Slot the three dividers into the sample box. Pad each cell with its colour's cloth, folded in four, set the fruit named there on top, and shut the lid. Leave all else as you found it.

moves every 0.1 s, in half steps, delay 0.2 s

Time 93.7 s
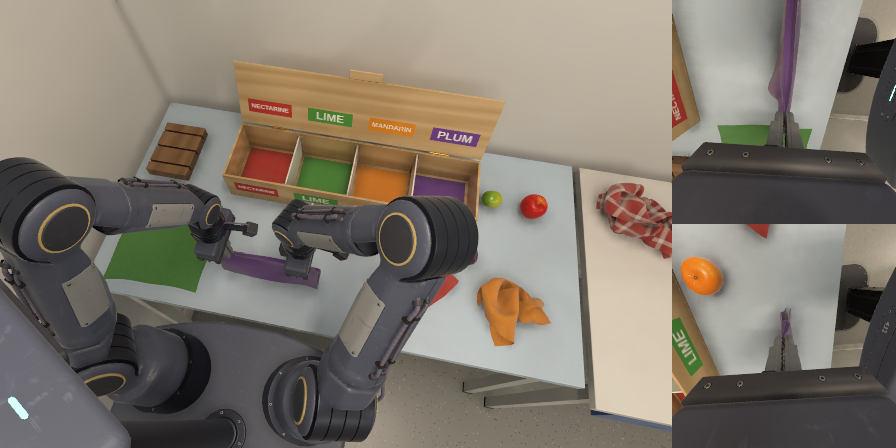C565 R484724326500600500480500402003e528608295 L438724335500600500481500402003e419598298

hold
hold
hold
hold
hold
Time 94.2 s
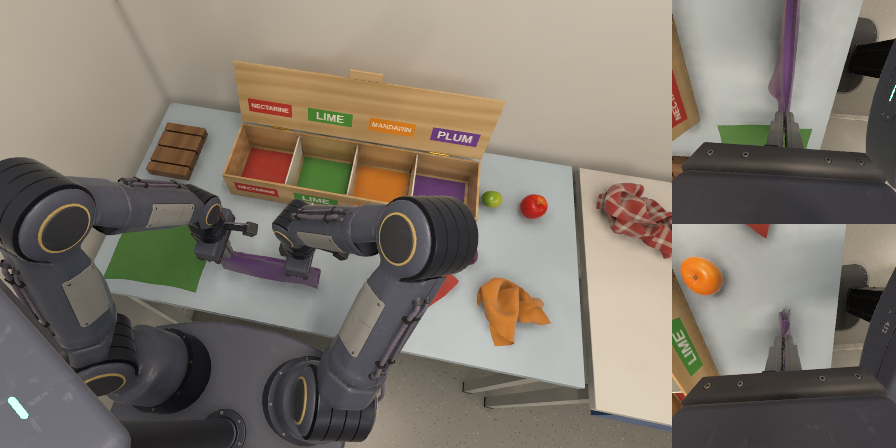C565 R484724326500600500480500402003e528608295 L438724335500600500481500402003e419598298

hold
hold
hold
hold
hold
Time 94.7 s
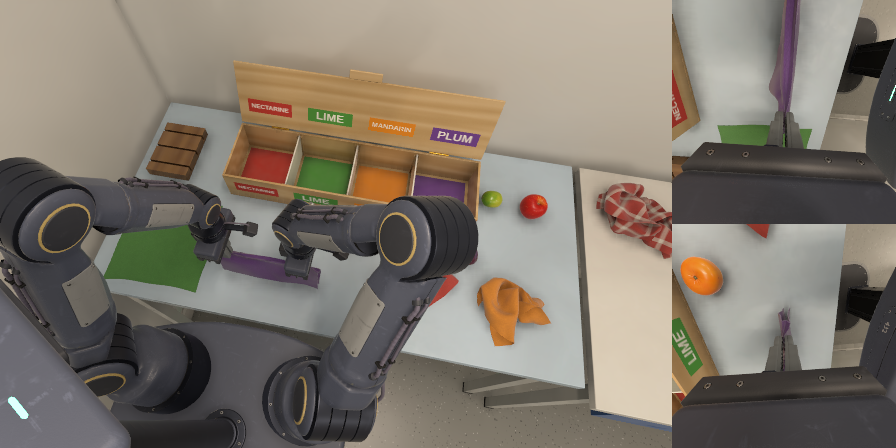C565 R484724326500600500480500402003e528608295 L438724335500600500481500402003e419598298

hold
R502502503 L499500503
R503506508500498500500 L501504509
R503510515 L503508515
R503512519 L503512519501498502500
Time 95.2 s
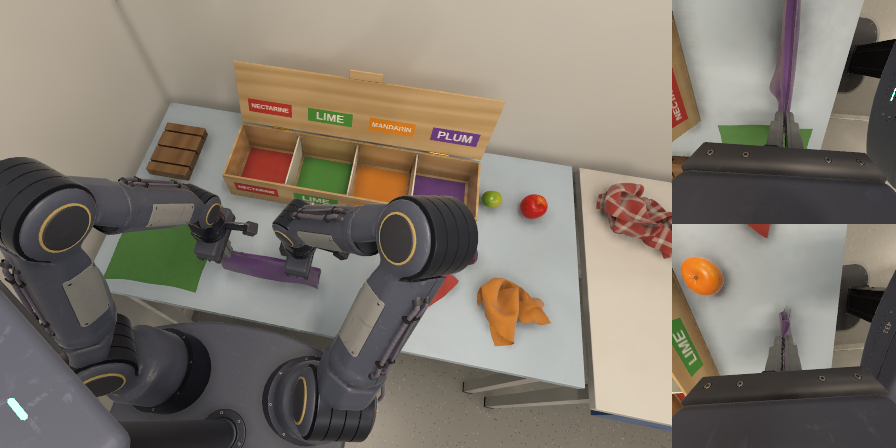C565 R484724327500600500481500402003e528609296 L438724336500600500480500402003e420599299

R505514521 L505514521
R503516519 L505514521
R503516519 L502514521
R503516519 L502516521
R503516519 L503516519
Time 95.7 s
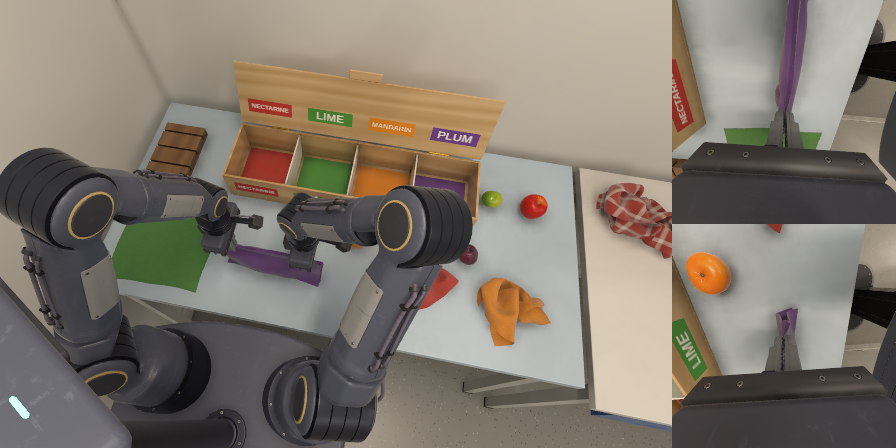C565 R486728333500600499481500402003e528612301 L439728342500600500481500402003e424602305

R505516518 L503518519
R505516518 L503518519
R502518518 L502518518
R503518519 L502518518
R503518519 L502518518
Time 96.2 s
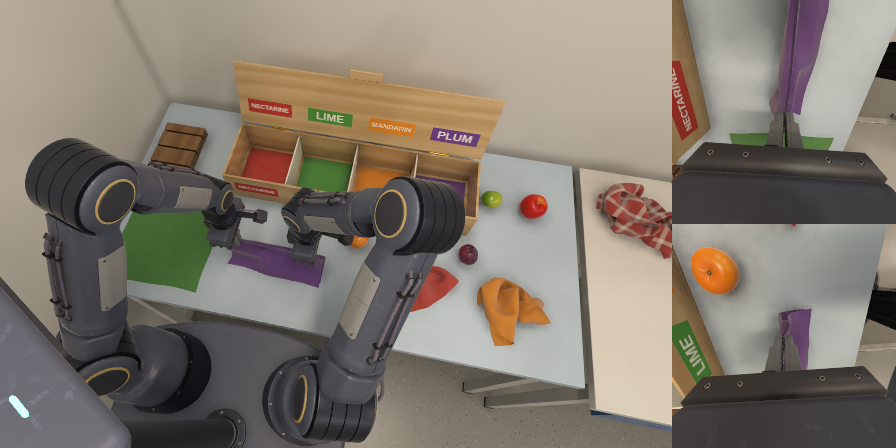C565 R487733338500600499481500402003e527616306 L440733347500600500481500402003e427606311

R503516519 L503516519
R502516518 L502518518
R502518518 L503518519
R505518518 L502518518
R505518518 L503516519
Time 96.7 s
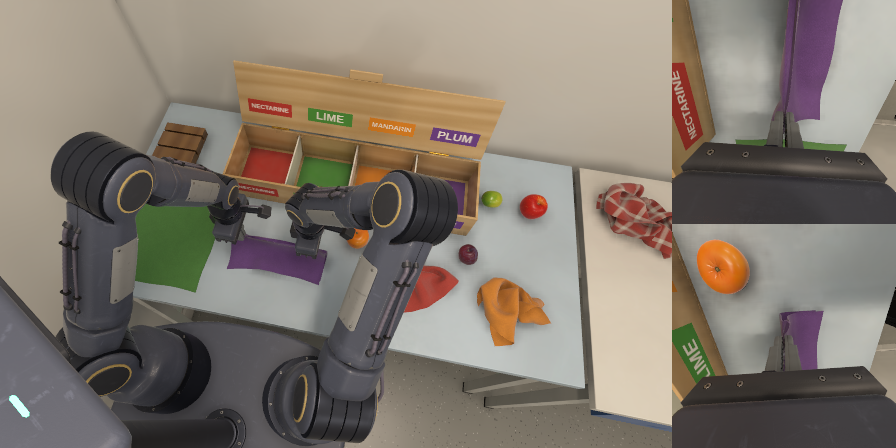C565 R488738344500600499481500402003e527621311 L441738353500600500481500402003e429611317

R502518518 L502518518
R502516518 L502518518
R503516519 L502518518
R505518518 L503516519
R504518517 L502518518
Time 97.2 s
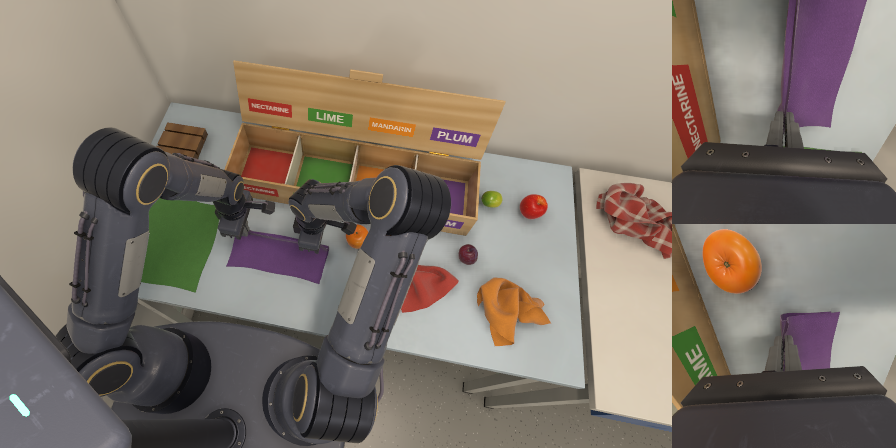C565 R489743349500600500481500402003e527625315 L442743358500600500481500402003e431616322

R503518519 L503518519
R504516517 L502516518
R503512512 L502512513
R501508509 L501508509
R501504504 L499504503
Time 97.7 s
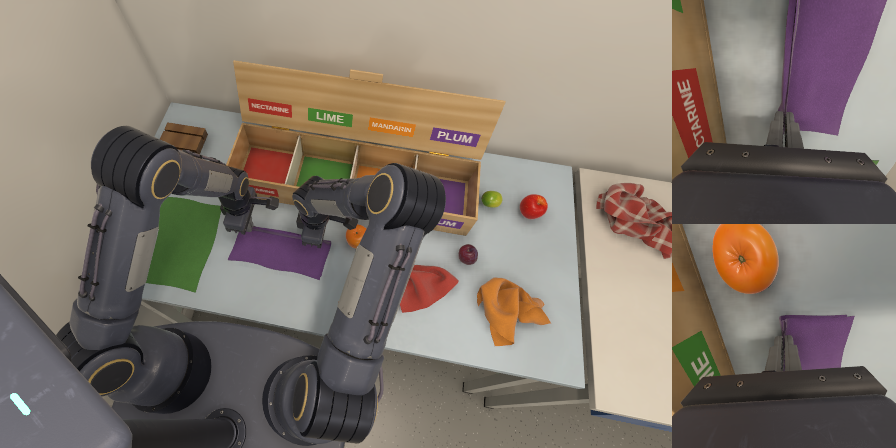C565 R490748354500600500481500402003e526629318 L443748363500600500481500402003e432620326

hold
hold
R501498502503500501527 L499498503499500498527
R502496506 L502498506
R500494507 L500498507
R499494506500502500500 L502496506500502500500
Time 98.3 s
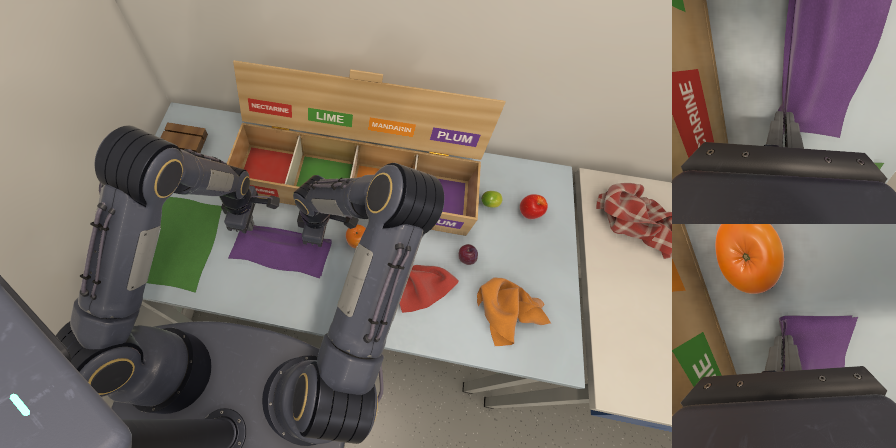C565 R490749355500600501481501402003e527631319 L443749365500600500481500402004e432621328

R499492503 L501492504
R501490502500500500500 L501490502
L500492500
L500496500
hold
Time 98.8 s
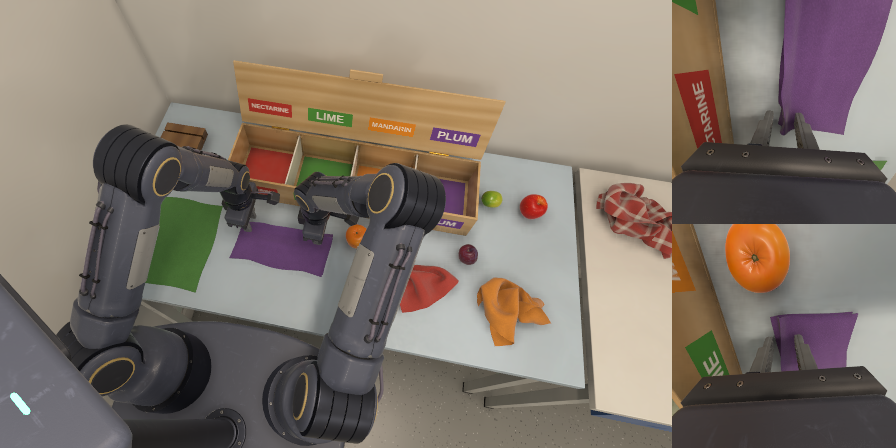C565 R490747357500600500481500402030e527630319 L444747366500600500481500402030e431621328

hold
R498486501 L499486498
R498470504 L500470500
R498458501 L500458500501498502500
R498454497 L498454497
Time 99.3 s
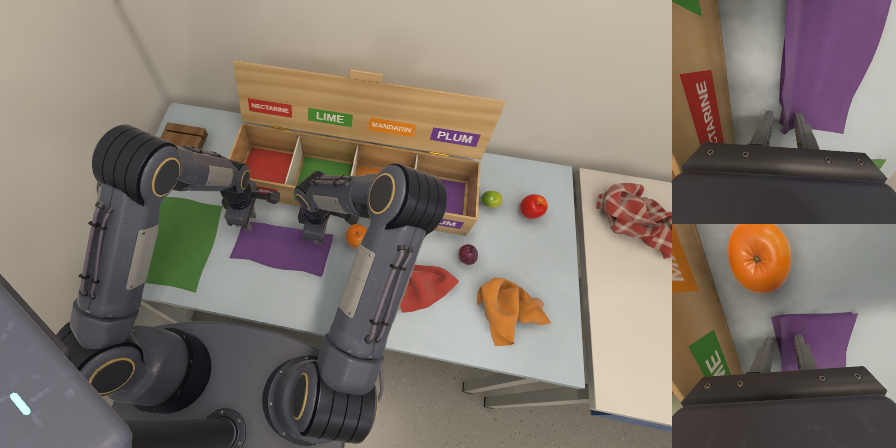C565 R490745357500600501481501402030e527629318 L444745366500600500481500402030e431619326

R499454491 L499454491
R497454488e513480477 L497454485
R497454481 L495454479
R495456475 L496456476
R494464473 L495464475
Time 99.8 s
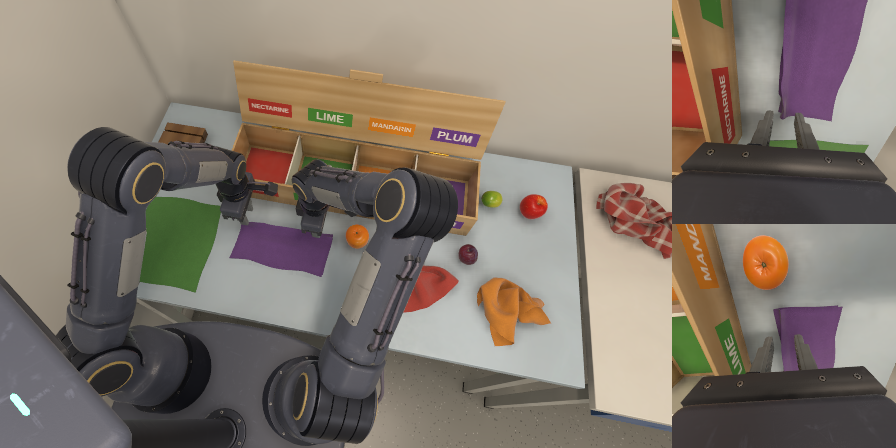C565 R490733356500600501481501402030e530622311 L443733364500600500482500402030e428611318

R494472477 L494472477
R497482485 L497484485
L498494494
hold
hold
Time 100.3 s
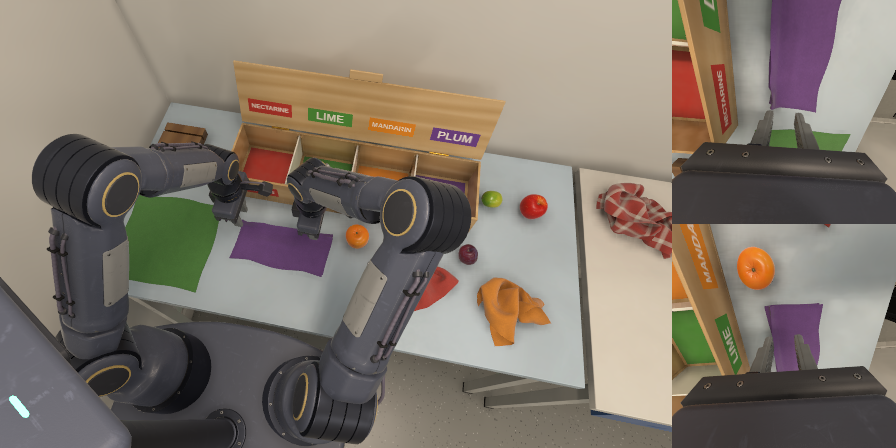C565 R489726351500600501481501402030e530618306 L443726360500600500481500402030e426607313

R496500498498506501520 L489498498500500500516
R493500497500512500500 L479500497
R489500498500518500500 L469500497
R486500497500524500500 L462502497
R482502495500528500500 L454502497e467496508
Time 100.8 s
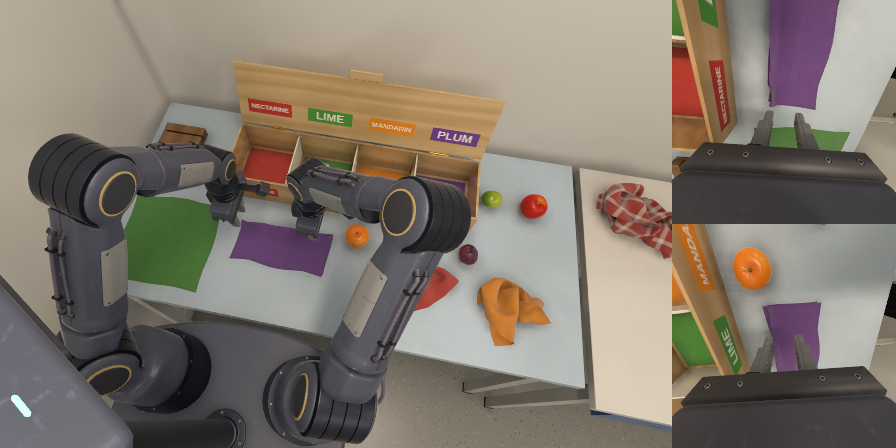C565 R488726351500600500475500403031e529617306 L440726360500600500481500402030e424606313

R482504495500532500500 L446502495
R479506495500536500500 L443502498
R479508495500538500500 L440502497500498500500
R481508496500536500500 L440502497
R481508496500536500500 L442504496
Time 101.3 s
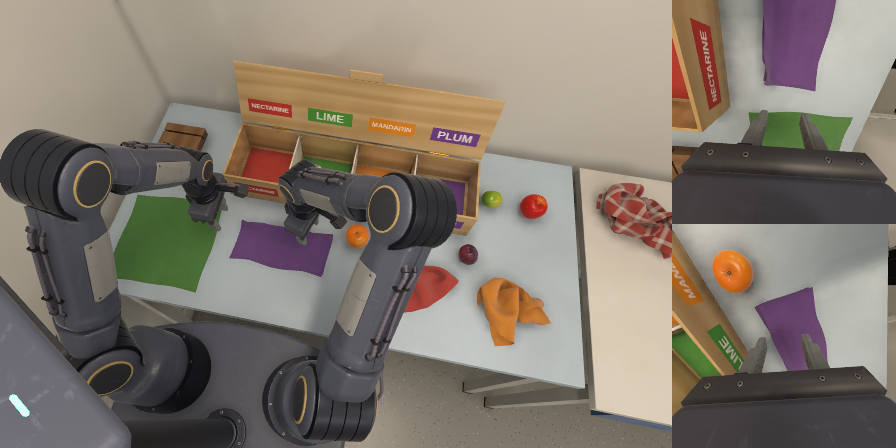C565 R483728350500600500448500414050e524617308 L426727359500600500482500402046e415605314

R481508496500536500500 L445504497
R481510496500536500500 L445502497
R482510498500536500500 L442502496
R482510498500536500500 L442502496500498500500
R479510497500536500500 L442502496
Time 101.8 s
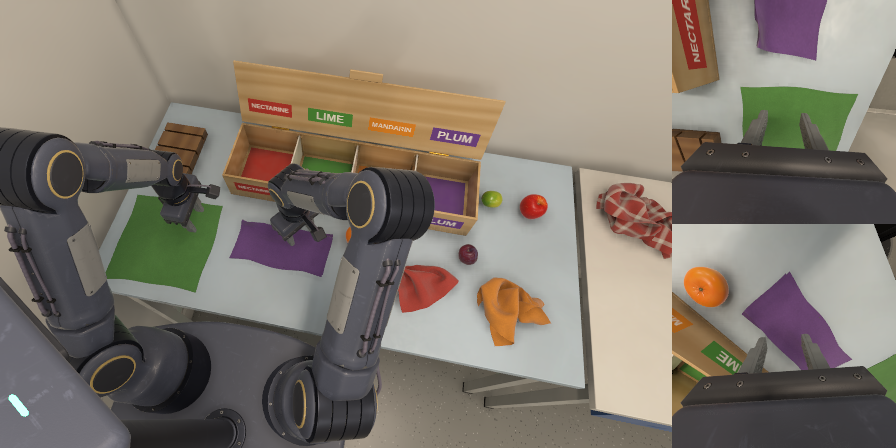C565 R478730349500600500423500437050e517616310 L411728359500600500482500402046e406605315

R477510498500536500500 L442502496
R477510498500536500500 L443504498
R477512498500536500500 L442502496
R476512500500536500500 L445502497500498500500
R476514500500536500500 L443502495
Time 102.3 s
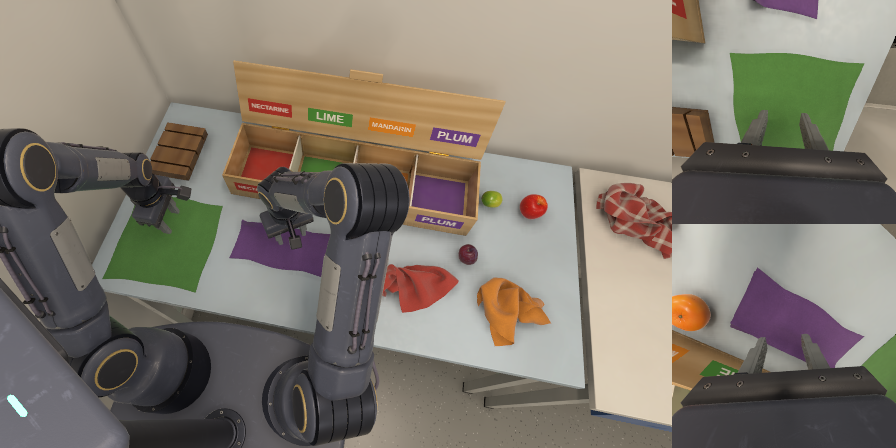C565 R473734349500600499406500466050e509617312 L395729358500600500483500401046e397605315

R477518498500536500500 L443502498
R482520498500536500500 L443502498
R484524498500536500500 L445502497
R490526500500534500500 L446502495
R494528499500528500500 L453502495500498500500
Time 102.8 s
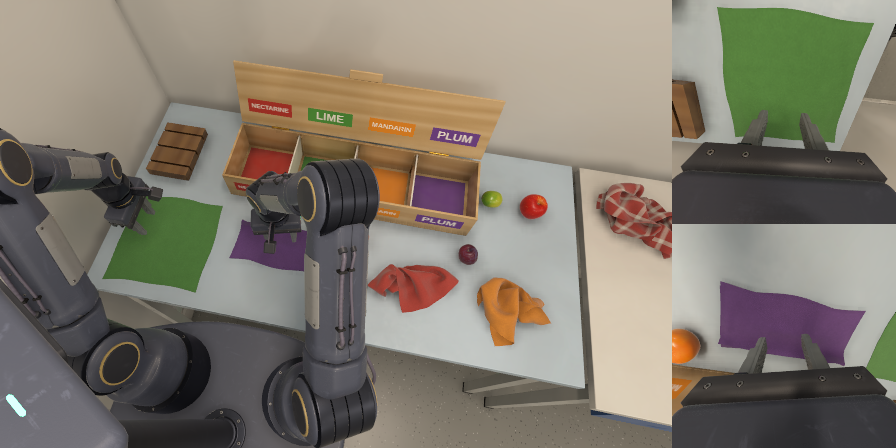C565 R467738350500600499400500500050e500619315 L380730358500600500484500401046e389606316

R496528498501522502500 L459502496
R501532497 L469500497
R502534496 L479498497
R502522499 L489498498
R502506499500500500500
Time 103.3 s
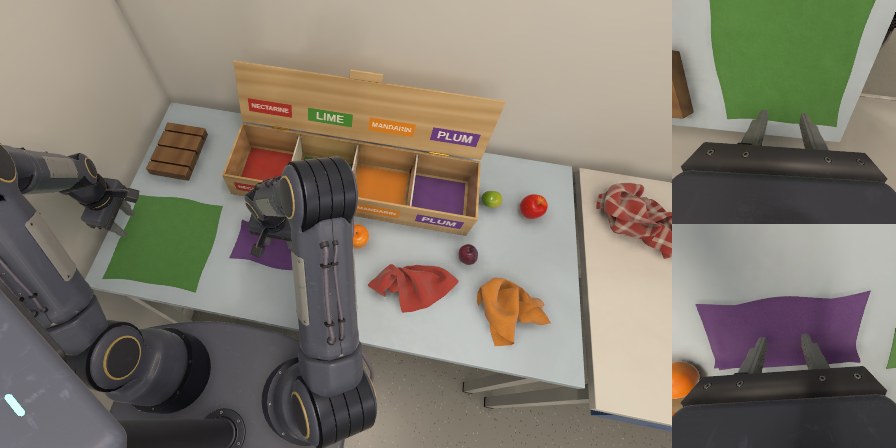C565 R465747350500600499402500519050e495624318 L368731357501600500485500401046e384608316

R502498499
hold
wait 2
L503498498
hold
L503498498
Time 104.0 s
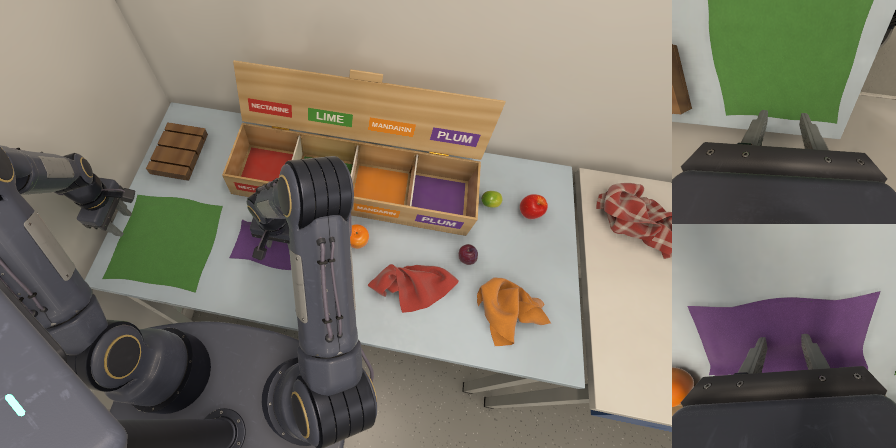C565 R465749350500600499402500519050e495624319 L367731357501600500485500401046e383608316

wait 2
R501500497
R501504497
R501510497
R502510499
R502506499
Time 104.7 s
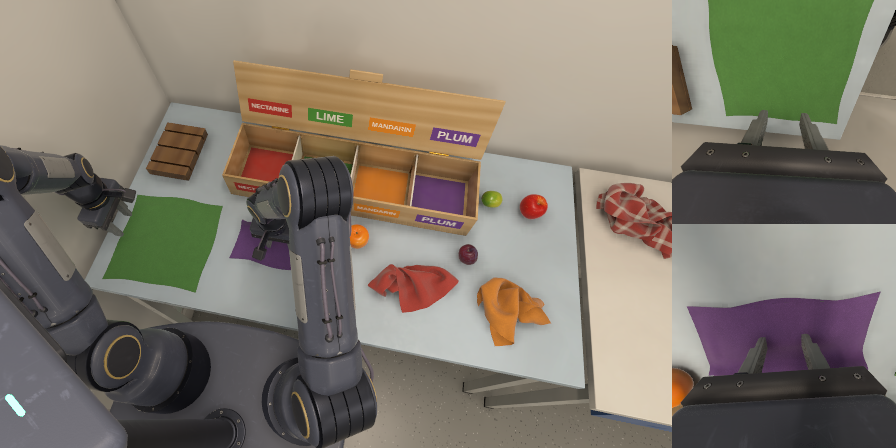C565 R465750350500600499402500519050e494625319 L368731357500600500485500401046e384608316

R502504499
R503506498
hold
hold
R502506499500500500490
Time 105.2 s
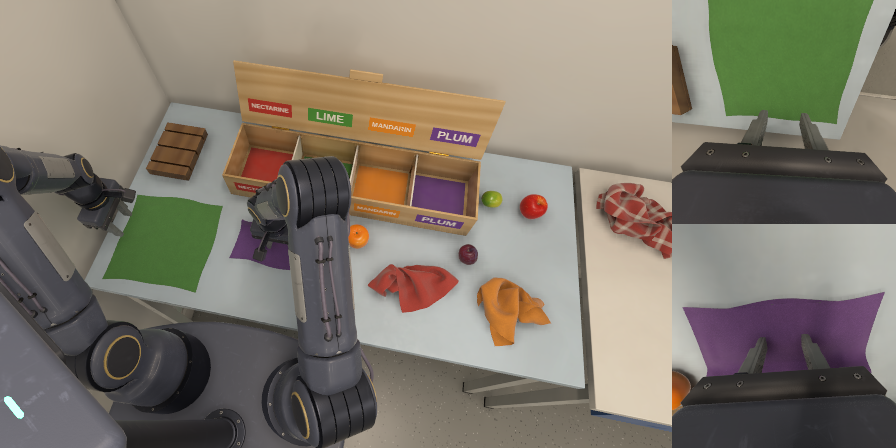C565 R465751350500600499402500519050e494626320 L368731357501600500485500401046e384608316

R502504499500500500490
R502504496500500500490
hold
R502504496500500500490
R502504496500500500490
R502504496500500500490
R502504496500500500490
hold
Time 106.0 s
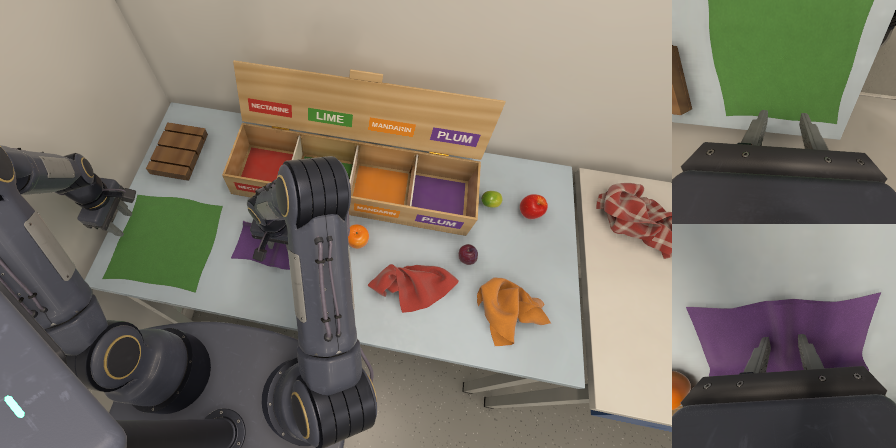C565 R465751350500600499402500519040e494626320 L368731357500600500485500401046e384608316

R503504498500500500490
R503506498500500500490
R502504496500500500490
hold
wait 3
R502506499500500500490
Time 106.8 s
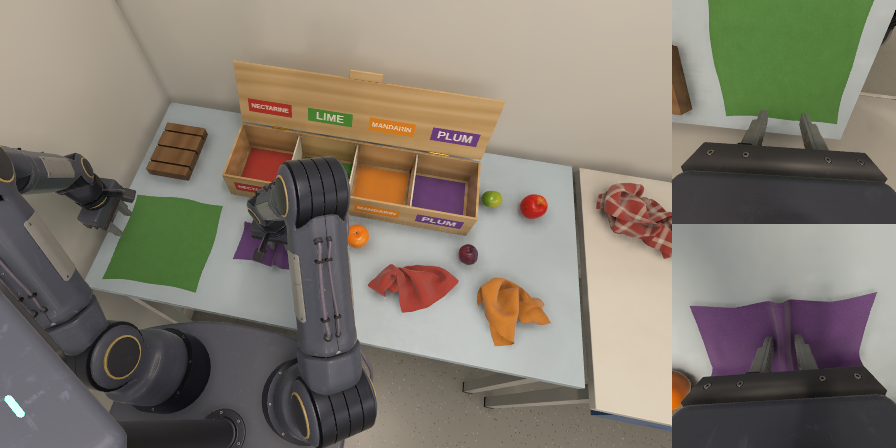C565 R465751350500600500402500519029e493625320 L368731357500600500485500401046e384608316

R502506499500500500490
R502504496500500500493
R502504496498500501494
hold
R502506496
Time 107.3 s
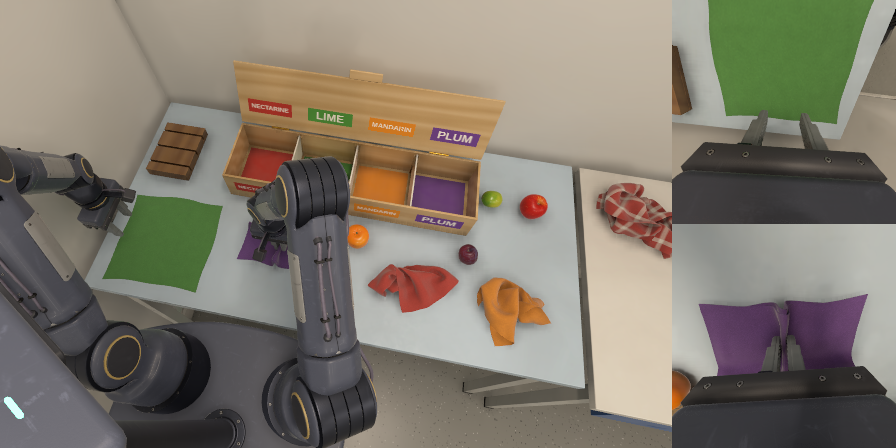C565 R465751350500600500402500519008e494626320 L368731357500600500485500401046e384608316

hold
R502504496
hold
hold
hold
R502506496
hold
hold
R502504496
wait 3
R501494497
R501488497
R501480497
R502472496
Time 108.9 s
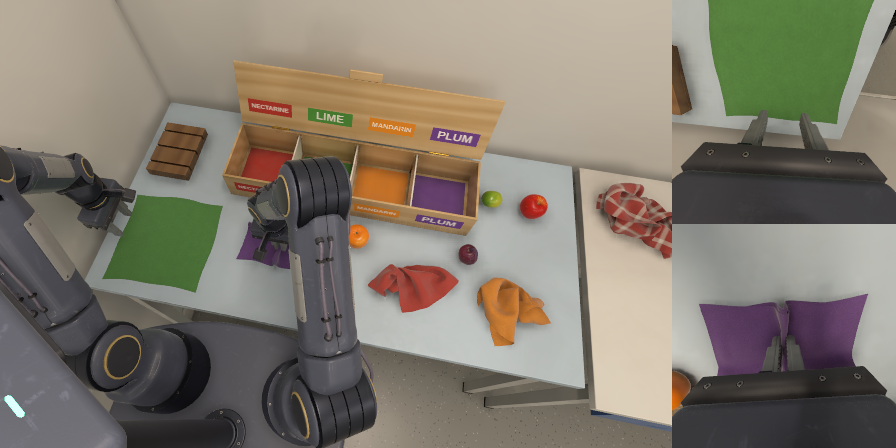C565 R465750350500600499402500519007e494625319 L368731357500600500485500401046e384608316

R501464497502500499500
R501460497
R502456499
R503458498
R502460499
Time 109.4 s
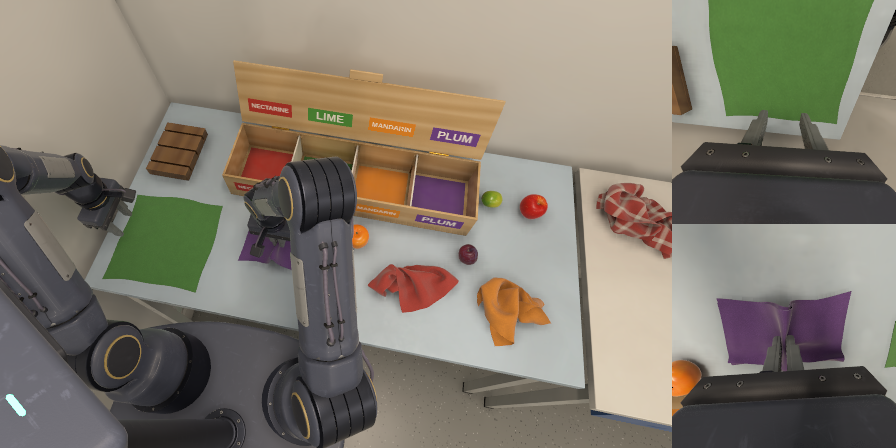C565 R465741350500600500402500519007e496619314 L368731357501600500485500401046e384608316

R501458497
R501458497
R501458497
R502458499
R502458499
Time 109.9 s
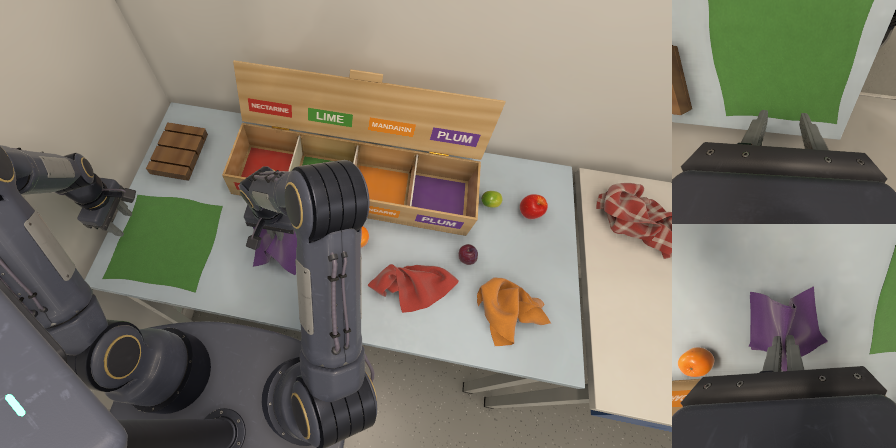C565 R465731350500600500402500519007e500613309 L368731357501600500485500401046e384608316

R502460499
R503460498
R506460498
R509460499
R512460499
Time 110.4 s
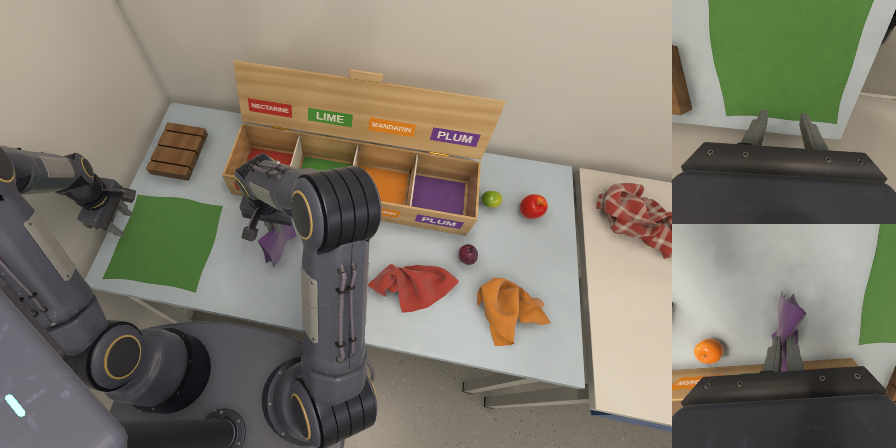C565 R465720350500600500402500519007e503609303 L368731357500600500485500401046e384608316

R514460500
R514464500
R514468500
R512476499
R509482499
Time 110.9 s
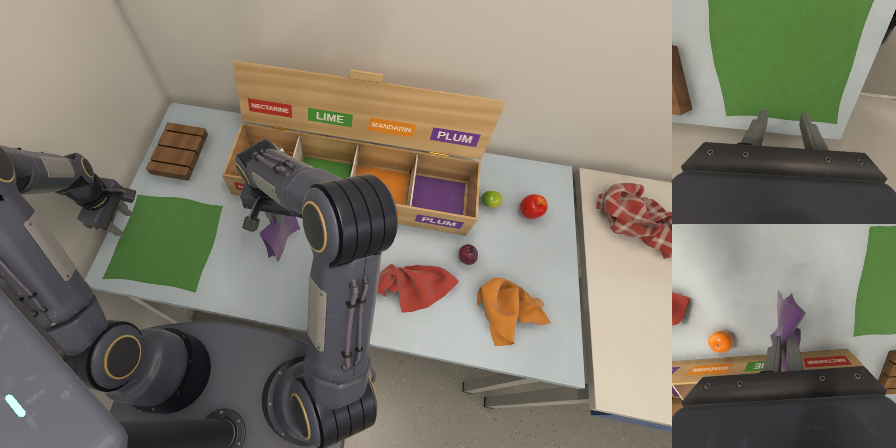C565 R468710350500600500402500519007e507606298 L368731357500600500485500401046e384608316

hold
hold
R501498497
hold
hold
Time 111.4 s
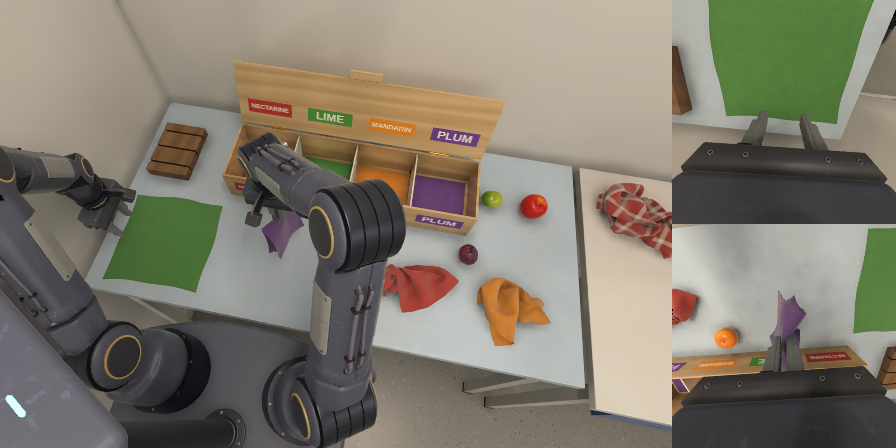C565 R470707351500600500402500519007e508605297 L368731357500600500485500401046e384608316

hold
hold
R503500498
hold
hold
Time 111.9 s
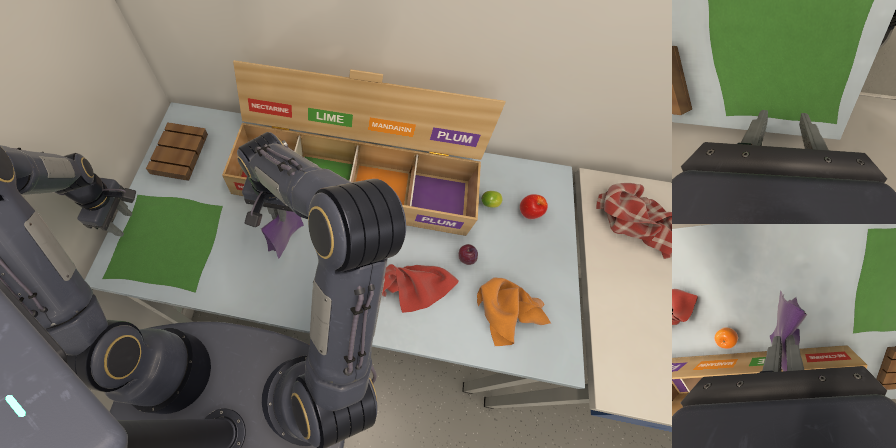C565 R470707350500600500402500519007e508605297 L368731357500600500485500401046e384608316

hold
hold
hold
hold
hold
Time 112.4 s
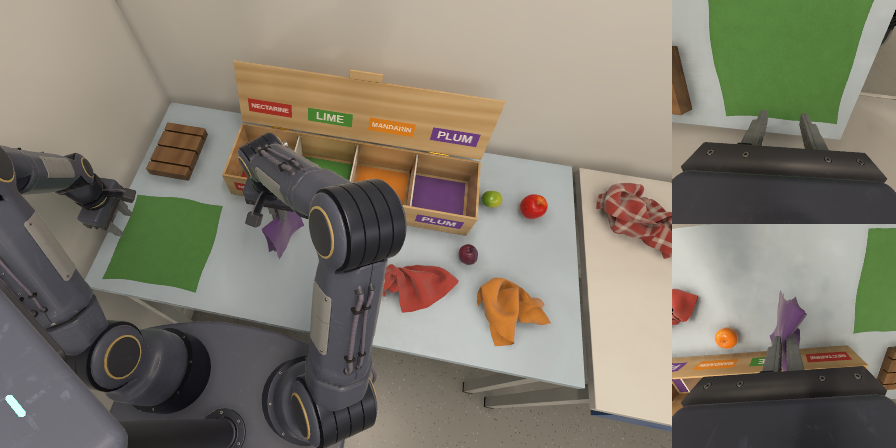C565 R470707350500600500402500519007e508605297 L368731357500600500485500401046e384608316

hold
hold
hold
hold
hold
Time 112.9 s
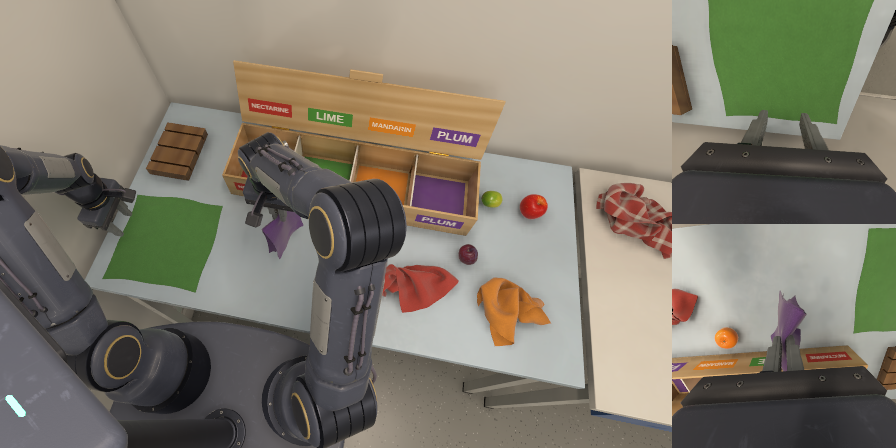C565 R470707350500600500402500519007e508605297 L368731357500600500485500401046e384608316

hold
hold
R509494499
R520490501
R528488503
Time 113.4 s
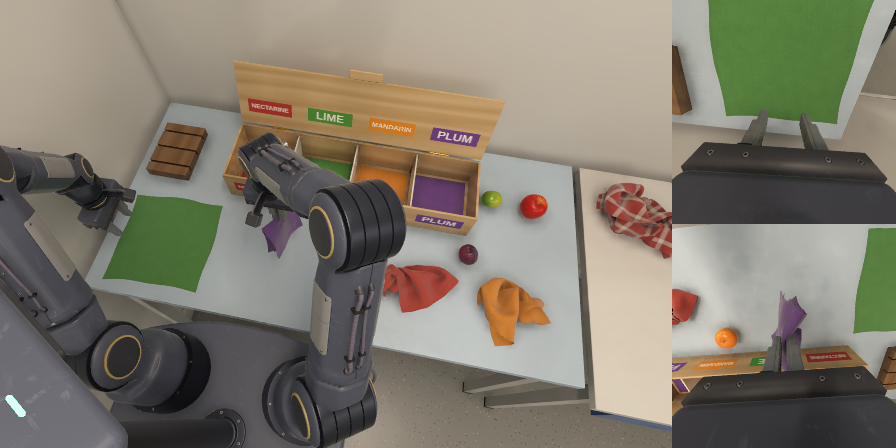C565 R470707350500600500402500519007e508605297 L368731357500600500485500401046e384608316

R531488503
R537486504
R542482508
R549480508502502499500
R552480509
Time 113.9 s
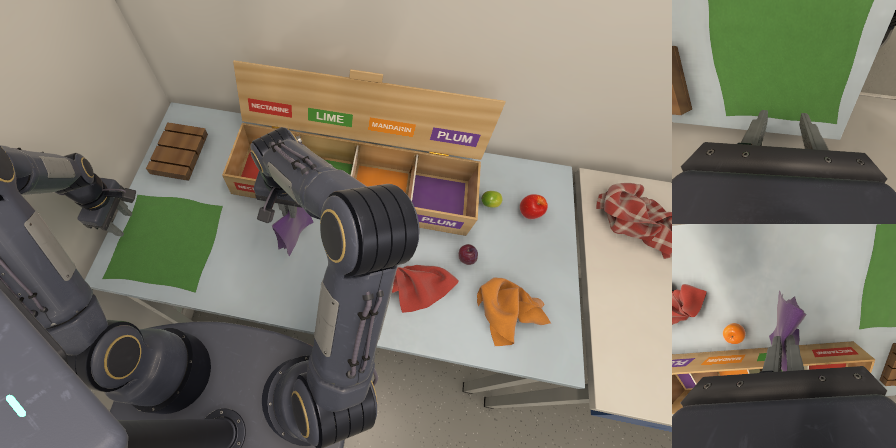C565 R478704352500600500402500519007e513604294 L368731357501600500485500401046e384608316

R556480511500500500500
R561478515
R562480513
R562484513
R562486513 L501498497
